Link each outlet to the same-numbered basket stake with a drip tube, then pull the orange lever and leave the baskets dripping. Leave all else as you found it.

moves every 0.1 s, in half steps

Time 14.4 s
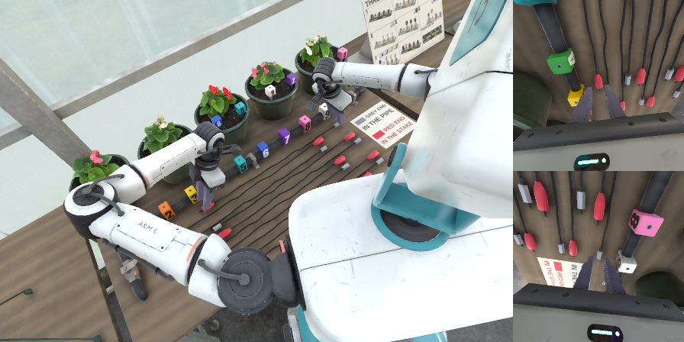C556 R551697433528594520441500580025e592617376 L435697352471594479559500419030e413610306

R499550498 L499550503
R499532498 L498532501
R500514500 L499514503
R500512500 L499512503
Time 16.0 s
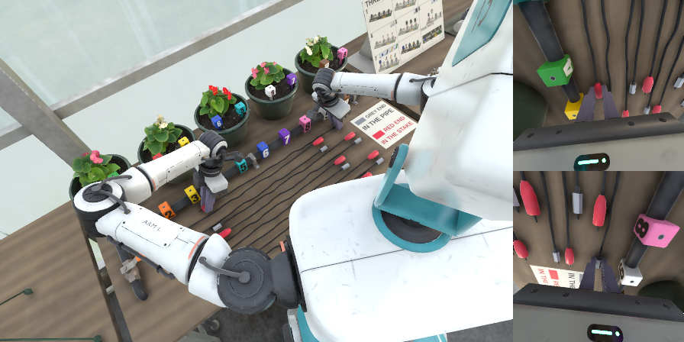C556 R551703432527594520441500581013e590622376 L435703352472594480559500419017e414613309

R504476500499506514500 L516450519511498491500
R506456499496510521500 L532420530515496486500
R506446499495512526500 L541408539519494484500
R505448501496514528500 L546412552519494482500
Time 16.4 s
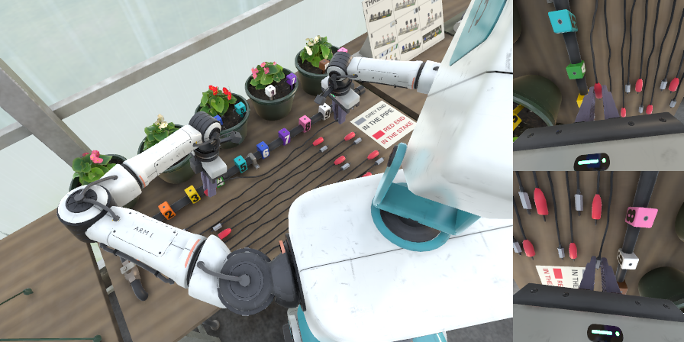C556 R552694432512598517448492585013e602617377 L442686360482598492561505421017e413609304

R506450503496514528500 L551418560521494481500
R507448505496514528500 L556424564521494481500e511470515
R508446507496514528500 L560428567521494481500
R508448507496514528500 L563432572522494482500
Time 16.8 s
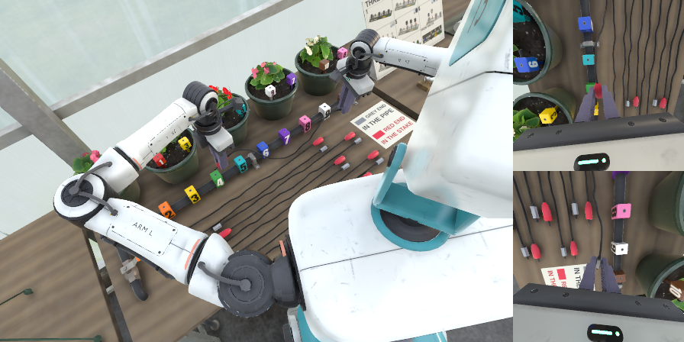C556 R553682433492599513460485590013e614614376 L455669374497600507566507425017e414603306

R508448509496514528500 L565438576520492483500
R507450512496512528500 L566444577521494481500
R508450514496512528500 L569446578521494481500
R509450516496514528500 L570450580522494482500
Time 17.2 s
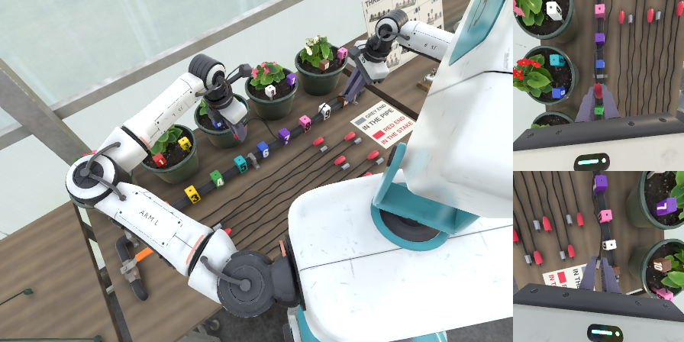C556 R555671436472595512473480594013e624613374 L470657391510597522571509430017e419600314

R511450519496514528500 L572454583522494482500
R511452523496514528500 L572458583524494481500e527488535
R512452525496514528500 L572460583524494481500
R512454528496514528500 L573462585524494481500
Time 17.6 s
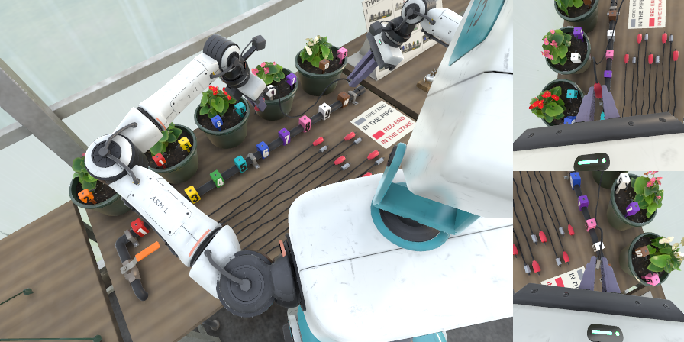C556 R558660441454588513488479597013e631613372 L486647410521590538575510435017e426597323

R513460534496514528500 L573466585521492481500
R514472540496514528500 L574470587521492481500
R515484545497514530500 L574474587524494481500
R510504545498514529500 L575476588524494481500
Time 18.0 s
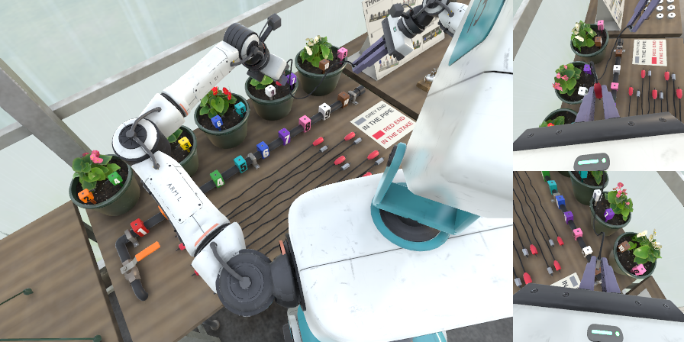C556 R561655449439578516501481598013e632616371 L501641426530581551579509440017e435598333

R505526541497514527500 L575480588522494482500
R499538531496514528500 L575486588522494482500
R496544521496514528500 L575492588524492481500
R495548515497514527500 L575498586524492481500e560518539
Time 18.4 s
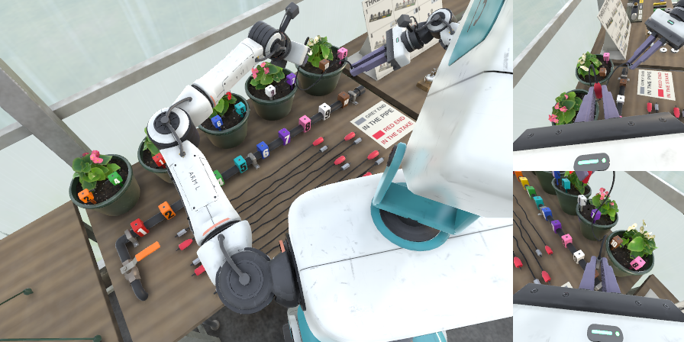C556 R561662456426564520515486598013e633625370 L517638445537567565583507445017e447602343

R493548511498514529500 L575504586524494481500
R491548508497514530500 L573516585524494481500
R491548505496514528500 L568530581522492482500
R492546502496512525500 L560544571522492482500
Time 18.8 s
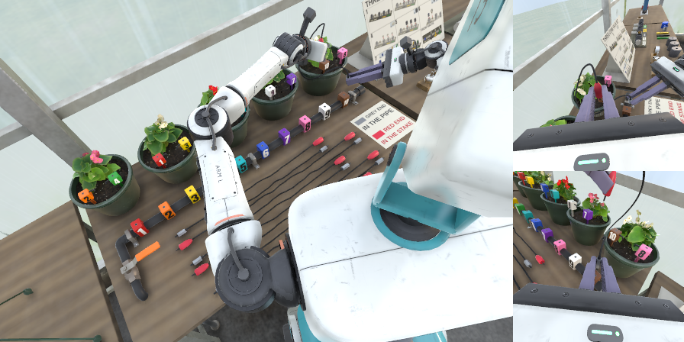C556 R559673458417548528528493596013e635637367 L534641464542550576587503450017e463610350

R492542498496512525500 L552552558521494485500
R492532498498510520500 L535552540518496487500
R495522499499506514500 L518546522513496490500
R496512498 L505528509
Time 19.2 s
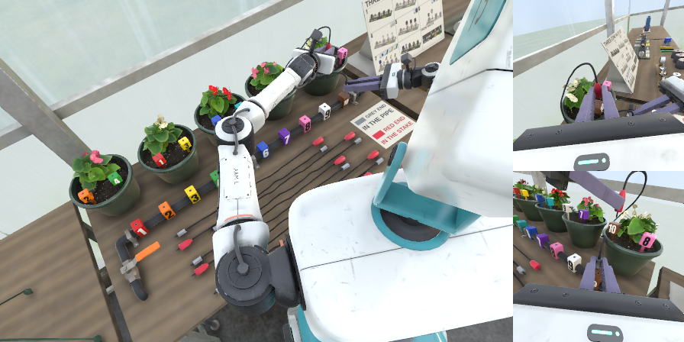C556 R558680458412535533535500594013e636646363 L542651473543535583589500454017e474621353

R497504499499502503500
hold
hold
hold
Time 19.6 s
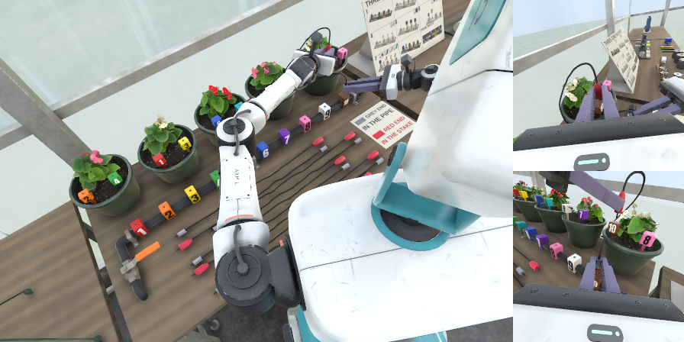C556 R557681458412534534536500593013e636647363 L542652473543535583589500454017e474622353

R503506505 L490506503
R507512508 L482510506502500499500
R506514506 L487514505
R502514503 L495514503
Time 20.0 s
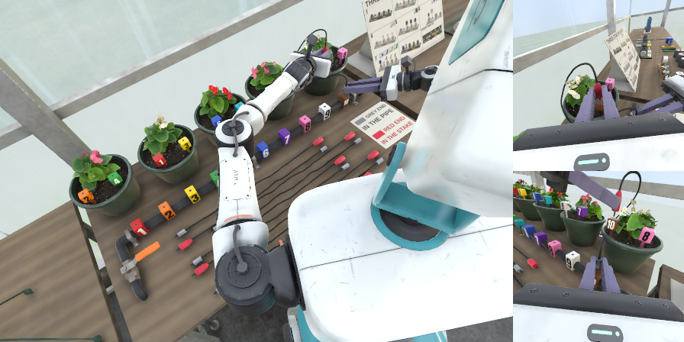C556 R558683459412534534536500593013e634648364 L540654474543534584589500454017e473623353

R498512501 L501512502
R498512501 L501512502
R500514500 L500514500
R502520499 L499516498
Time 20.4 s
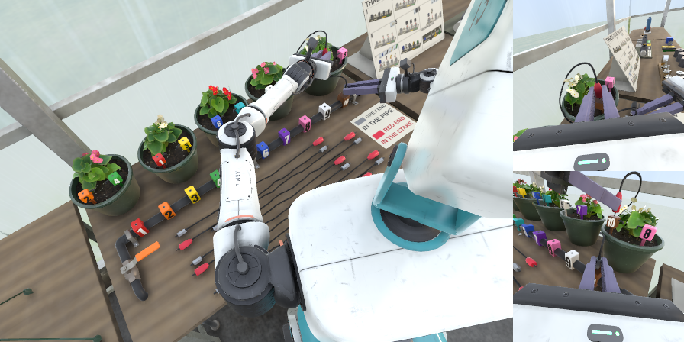C556 R558684459412533534536500593013e632649364 L540656474543533584589500454017e474625353

R503520498 L499516498
hold
hold
hold
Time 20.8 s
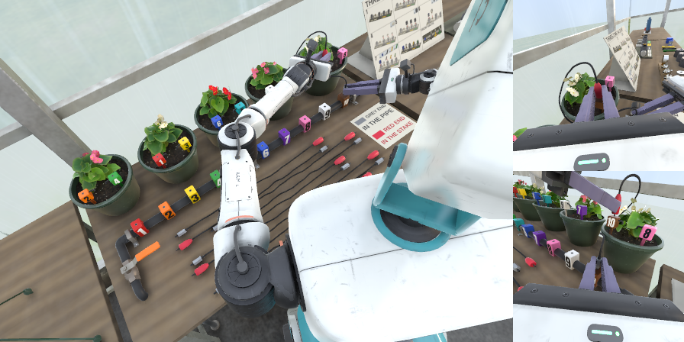C556 R558685459412532534536500593013e632649364 L540657474543533584589500454017e474626353

R503540498 L498532497
R505560497 L498554497
R507572496496500493500 L497568495
R508584498 L497574495
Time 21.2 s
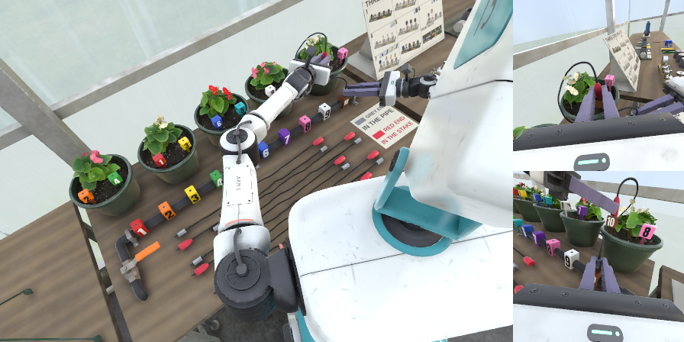C556 R558686459411527536536498593013e629651364 L540659473544528585589501454017e475629352

R508586498 L495576499
R508580498 L495572503
R503558498 L496554505
R502532499 L497534506
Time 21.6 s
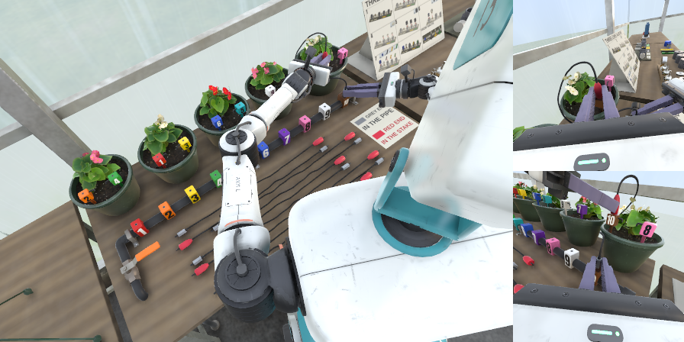C556 R558687459411529535537499593013e628651364 L540659474544529585588501453017e475630352

R500514500 L499516505e500472504
R500500500 L499502503
R500496500 L500500500
R502496499 L500498500
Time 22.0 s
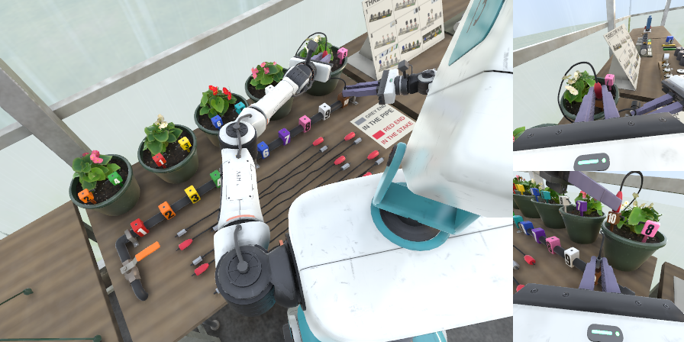C556 R558687459412535534536500593013e631649364 L540659474543534584589500454017e475625353

hold
hold
hold
hold
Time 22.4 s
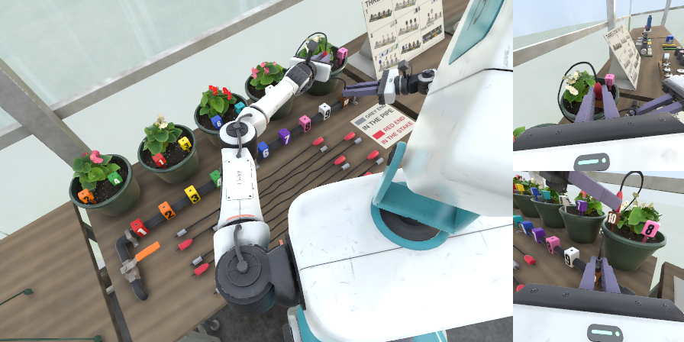C556 R558687459412535534536500593013e631649364 L540659474543534584589500454017e475625353

R500498500
hold
hold
hold
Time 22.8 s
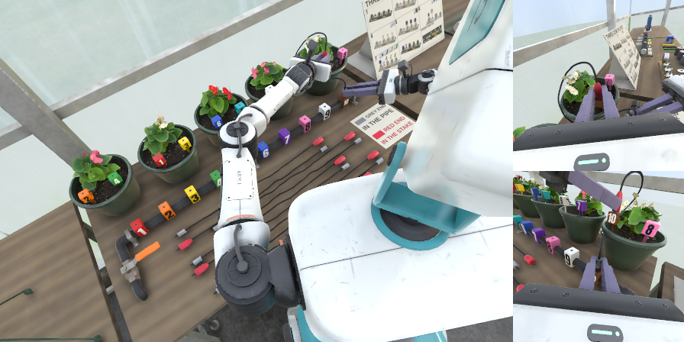C556 R558687459412535534536500593013e631649364 L540659474543534584589500454017e475625353

R500498500500500500513 L500498500500500500513
hold
hold
hold
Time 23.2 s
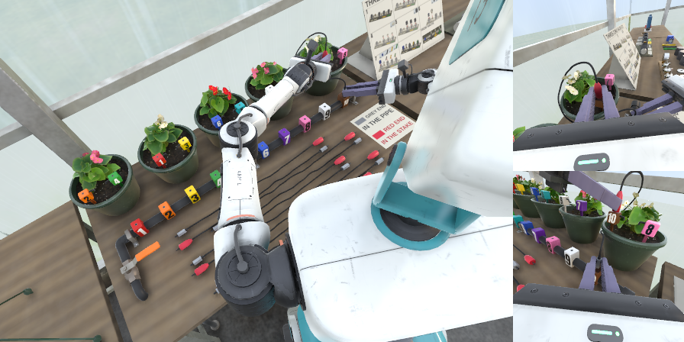C556 R558687459412535534536500593019e631649364 L540659474543534584589500454025e475625353

hold
R501502497
R507502496 L496502493
R523494491 L490498478
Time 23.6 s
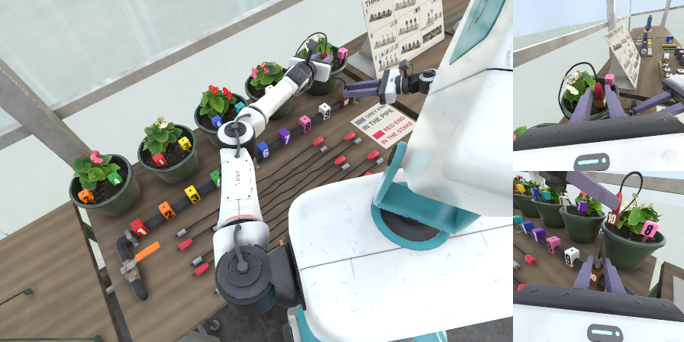C556 R559686459412535534536500593026e632649364 L540658473543534584589500454030e474625353

R533488485500498496500 L480488461498502501500
R530488485500496488500 L464482447492504507500
R519490484501492481500 L453484435487508514500
R513490483500490472500e510482506 L441492426481510523500e419430473
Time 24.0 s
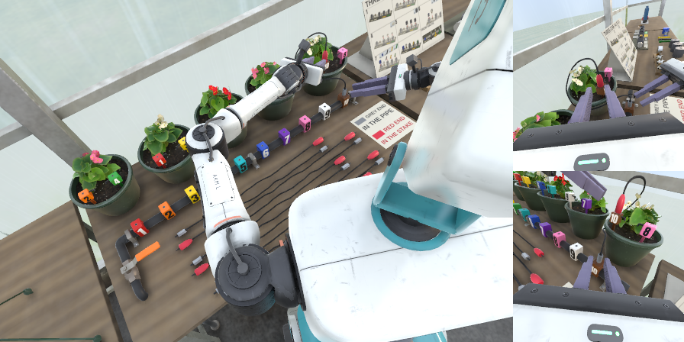C556 R565684455415544530532496595026e638645362 L531655461543542580587504451030e458621349

R512492477500488468500e520456507 L431500422476512526500e428426468
R512492472500488465500e524442509 L428506420474514527500e437440463
R510494473499488463500 L427510418474514527500
R503496470500486465500 L425512419474514527500
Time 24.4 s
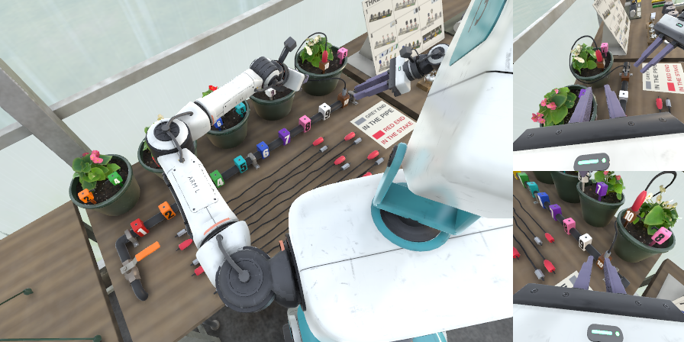C556 R567682449428565523521489597026e642636364 L515656444539564567581511442030e443608341

R503496470500488465500 L423514420474514527500
R503498470499488466500 L422514423474514527500
R499498470499486466500 L422514423474514527500
R499500470499486463500 L420516422474514527500
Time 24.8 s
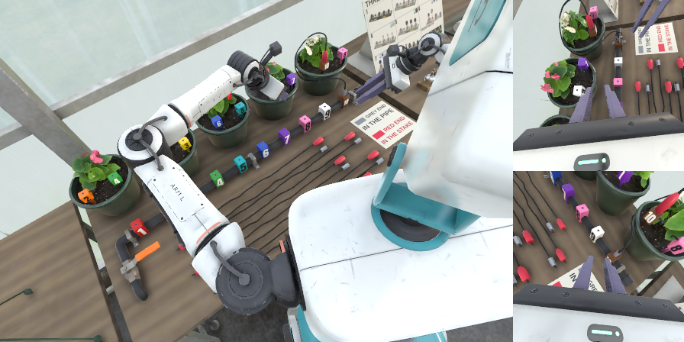C556 R567681443445582516508485599026e641628366 L498658427530581550572515432030e434604333

R499500470499488463500 L420516422474514527500
R499502470500488465500 L420516422474514527500e479476473
R499504470500486465500 L418520423474512527500
R499504470499486466500 L418520423474512527500
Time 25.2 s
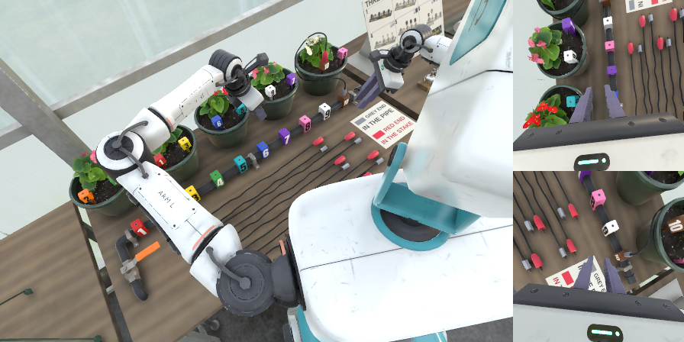C556 R567682436468594513494485599026e637621369 L480662411516593533562516423030e428600327

R497504471499488466500 L418520423474514527500
R497504471500488465500 L419520425474514527500
R497506471500486465500 L419522425472512528500
R498508473500488465500 L417524426474512527500
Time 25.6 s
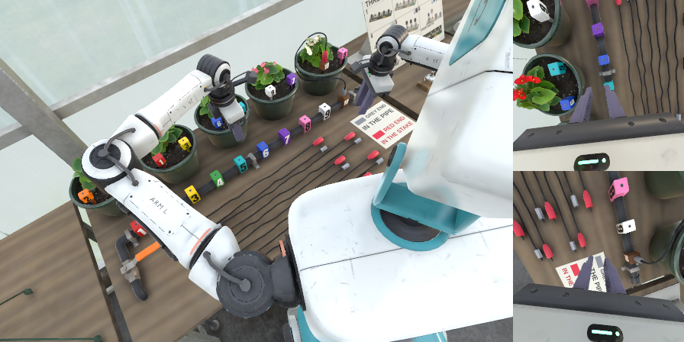C556 R566683430493599511481488597026e629617373 L462666394499599514551512415030e424598321

R499510475500488465500 L417526426474512527500e488492479
R500514477499488463500 L418528427474514527500
R500516479499488466500 L422532430476514526500
R502520483500488468500 L425536435476512526500
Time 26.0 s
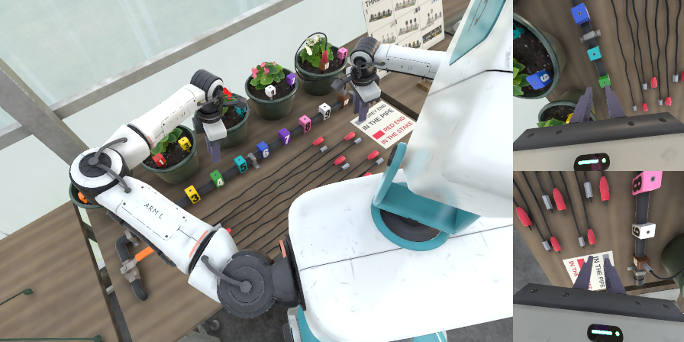C556 R566686425518598511470495595026e618614376 L444673379480598497540506409030e421598316

R504518486499490470500 L436534442479510524500
R504514491500492477500 L455530459485508518500
R502510496500494484500 L471524475490504511500
L487512486494502506500
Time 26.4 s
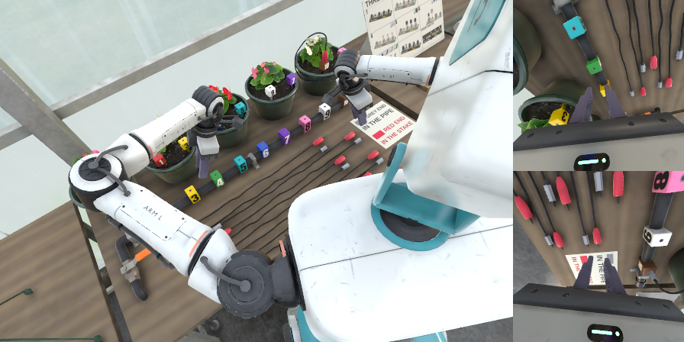C556 R567689424532594512464500593026e609615377 L435679371468594488535500406030e419600315

R500502500 L498504497
hold
hold
B498500503
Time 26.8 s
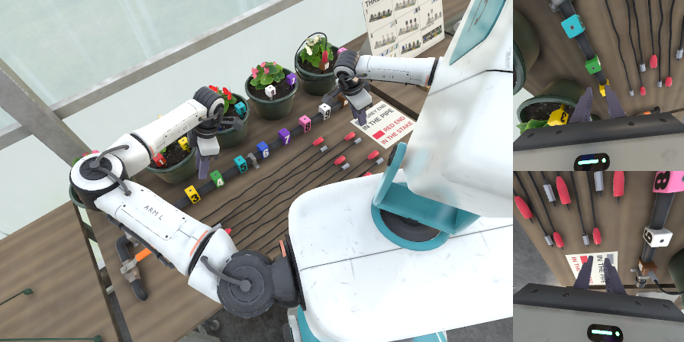C556 R567689424532594512464500593026e609615377 L435679370468594488535500406030e419601315

B491500515
B481500533
R497496495 L497498495 B472499548
R495496496 B467498557
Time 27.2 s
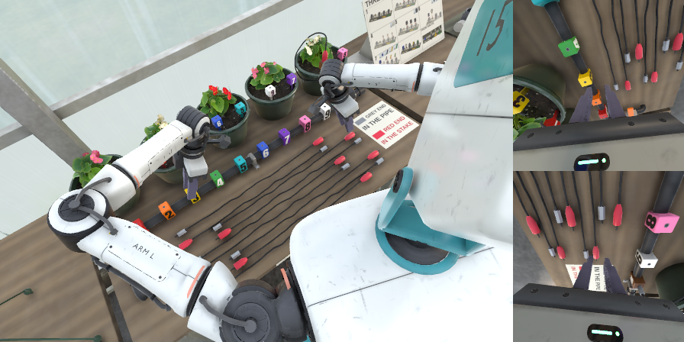C556 R552689416531594515454500589026e601615375 L427679348469594485546500411030e418601296

B466498558
L500500500 B470498552
L500500500 B478499539
B488500521
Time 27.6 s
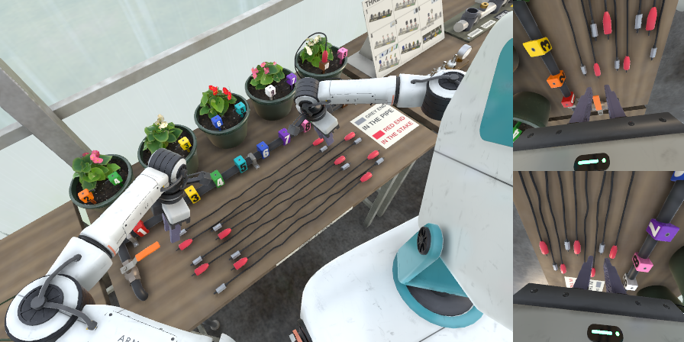C556 R535689404528594520442500581026e588615369 L421679319472594481558501418030e420601263

R502504503 L501500506
hold
hold
R502498499
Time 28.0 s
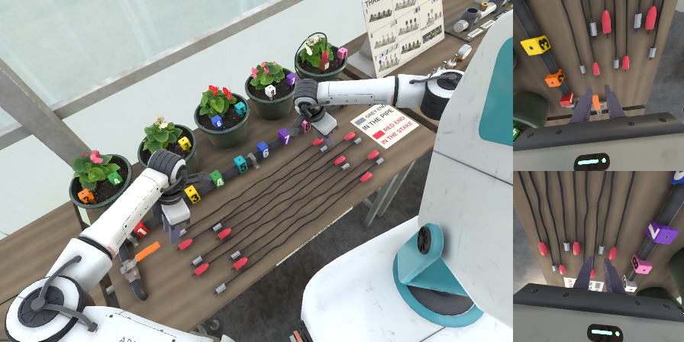C556 R535689404528594520442500581026e588615369 L421679319472594481558500418030e420601261

hold
hold
L500506500
R495500503 L498538501
